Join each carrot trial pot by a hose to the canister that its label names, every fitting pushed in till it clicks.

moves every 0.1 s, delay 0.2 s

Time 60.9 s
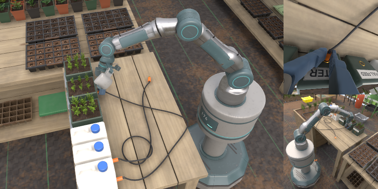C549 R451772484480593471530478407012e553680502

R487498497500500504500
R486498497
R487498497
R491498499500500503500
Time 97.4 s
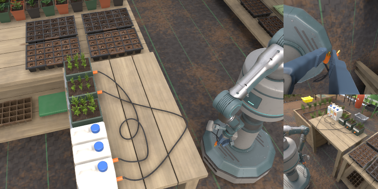C549 R633910492482598502402482512013e607765462

R495484496
R493479495
R490474494499500499500
R485468493497500499500
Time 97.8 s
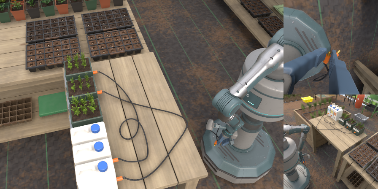C549 R631904490482598502402482512013e605757460

R479464491496500499500
R472462489496500499500
R467462489496500499500
R463462491496500500500
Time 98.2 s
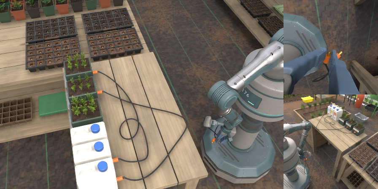C549 R625892487483599498402484513013e597746463

R462461493497501501500
R464459496498501502500
R467456498499501503500
R471454501500501503500
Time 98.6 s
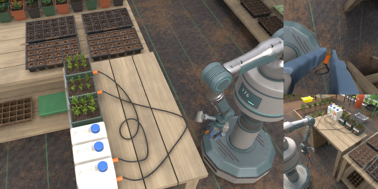C549 R609876483484598493402485514013e588724472

R474452504500501503500
R477451507500501503500
R480450509500501503500
R482449511500501504500
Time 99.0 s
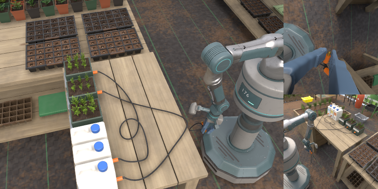C549 R596856483480598492403481515013e586701479

R484449512500501504500
R486448513500501503500
R488448514501502503500
R489448515501502503500
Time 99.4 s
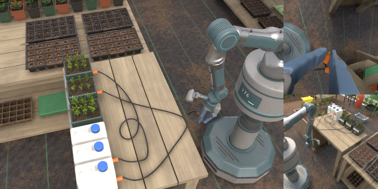C549 R587834488474596492404476517013e589678489

R489449515501501504500
R489449516501501504500
R490448515501501503500
R490448515501502503500
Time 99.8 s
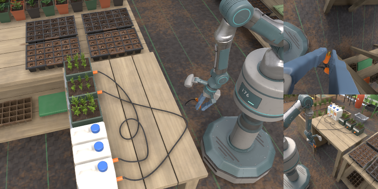C549 R582811495470595493406471519013e600655499

R490448515501502503500
R491448515501501503500
R490447515501501503500
R489447513501501503500
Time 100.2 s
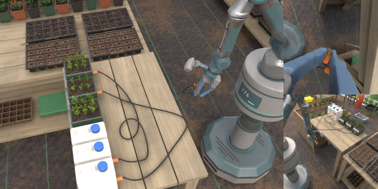C549 R577786502465593495408467521013e624631510

R488448512501501503500
R486448512501501502500
R485448513501502502500
R482448511
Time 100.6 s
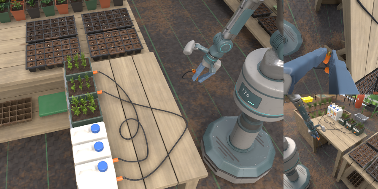C549 R572766507461592496410463521013e641622513

R481449509501501502500
R479449507
R478450504
R478451501501501501500
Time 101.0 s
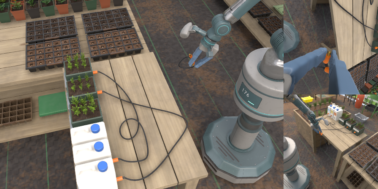C549 R564744511459591498411461523013e658617516

R479453500
R481456499
R483462499
R487470499
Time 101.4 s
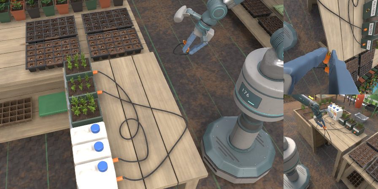C549 R553720512458591499411460523013e664616516

R490477499
R494483499
R496488499
R498493500
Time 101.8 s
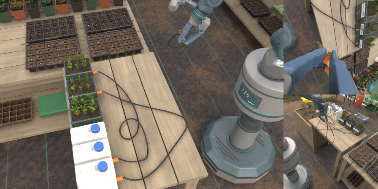C549 R548709512458591499411460523013e664616516

hold
hold
hold
hold
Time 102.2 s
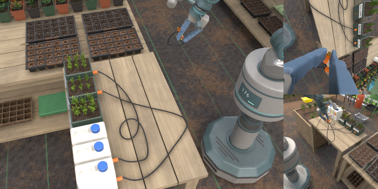C549 R546706512458591499412460523013e663616516

hold
R503499499
hold
R502498500
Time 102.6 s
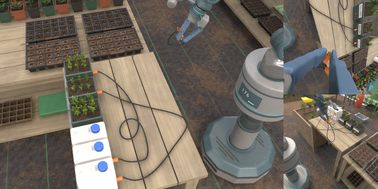C549 R546706512458591499412459523013e663616516

hold
hold
hold
hold
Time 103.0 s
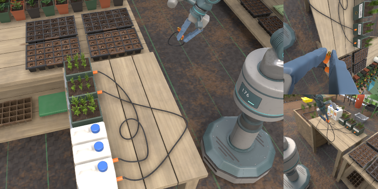C549 R547706512458591499412459523013e664616516

hold
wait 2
B506498500
B517495500
R499500499 B531491500
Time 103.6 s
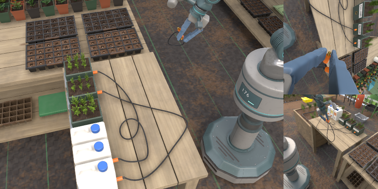C549 R547706512458591499412459523013e663616516

B542488500
B551486500
B556484500
B558483500
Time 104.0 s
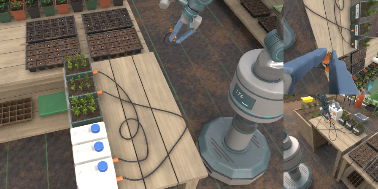C549 R532706508458591499412459523013e645616511

B557484500
B552485500
B545487500
B535490500
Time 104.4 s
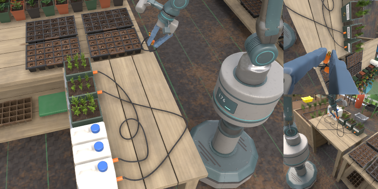C549 R509707501458591499412460523013e626616506

B522494500
B509497500
hold
hold
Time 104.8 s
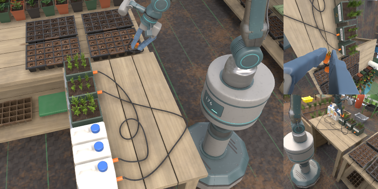C549 R493707497458591499411460523013e611616501

hold
hold
hold
hold
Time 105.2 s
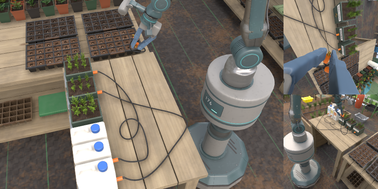C549 R494706497458591499412459523013e611616502

hold
hold
hold
hold
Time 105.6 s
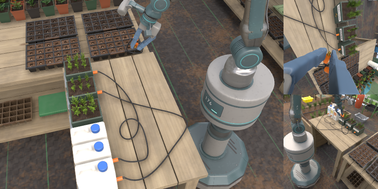C549 R494706497458591499412459523013e611616502

hold
hold
hold
hold
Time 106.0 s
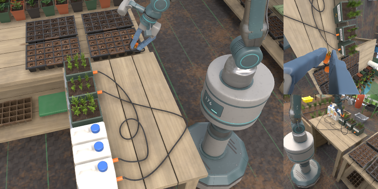C549 R494706497458591499412459523013e610616502

hold
hold
hold
hold
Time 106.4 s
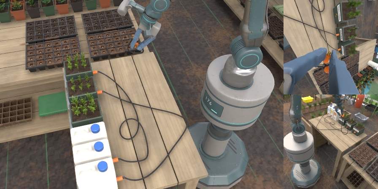C549 R494706497458591499412459523013e611616502

hold
hold
hold
hold
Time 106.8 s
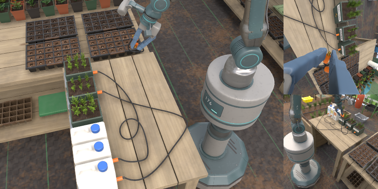C549 R494706497458591499412459523013e611616502

hold
hold
hold
hold
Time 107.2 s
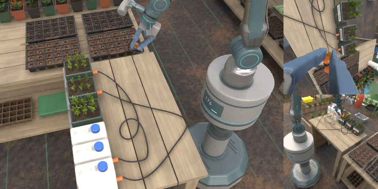C549 R494706497458591499412459523013e611616502

R501506500
R501515501
R500523502
R501528502501499499500
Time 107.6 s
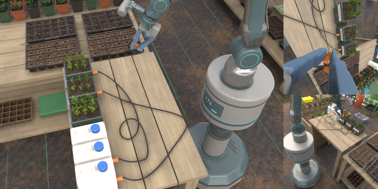C549 R494709497458591499412460523013e610616502

R501534502502498498500
R501537502502497498500
R501538502502497498500
R502538502502496498500
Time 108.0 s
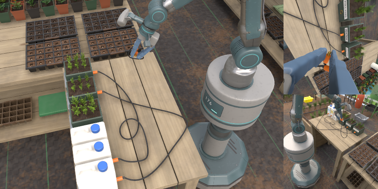C549 R493723498460592500410461521013e604617501

R503538500502496498500
R503537497503496497500
R504536494503495497500
R505536491503495497500
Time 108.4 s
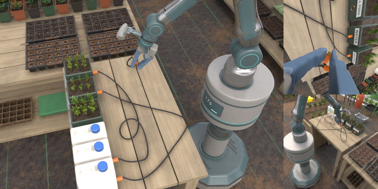C549 R493740498463593500408464514013e593620501

R507536488503495497500
R507535486503495497500
R507533484503495497500
R508532483503495497500
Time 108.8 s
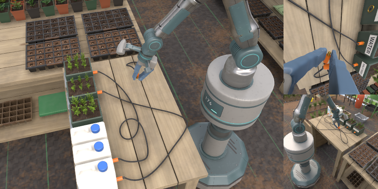C549 R495759493469595502405469504013e579627498

R510530481503495497500
R511526479503496497500
R513520476502497497500
R515515474502497498500
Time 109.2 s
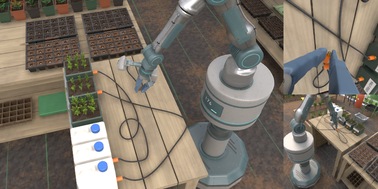C549 R498771486473596505404473497013e572631494

R515509474501497499500
R515504475501498499500
R515501476501499499500
R514500477500499499500
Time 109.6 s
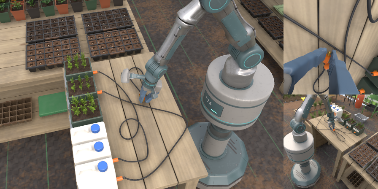C549 R505778474475597506403476492013e569634485

R513499479500499499500
R512499480
R512499481
R512500482
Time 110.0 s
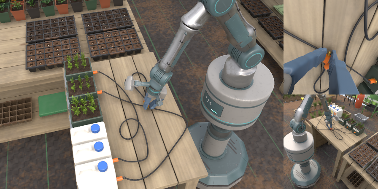C549 R510778465476597507403477490013e571634480

R511500483
R510500484
R509501485
R508503486
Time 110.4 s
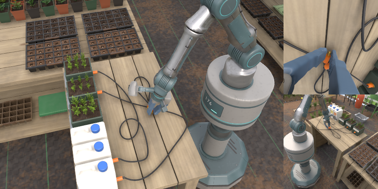C549 R514778457477597507403477490013e573634476

R507503488
R506502491
R504501494
R503501497
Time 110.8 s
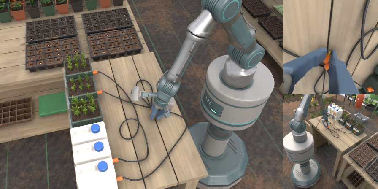C549 R518780451477597507403477490013e574635471

R502500498
R501499500
hold
hold
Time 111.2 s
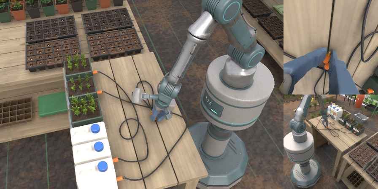C549 R518780450477597506403477490013e574635470

hold
hold
hold
R500499501
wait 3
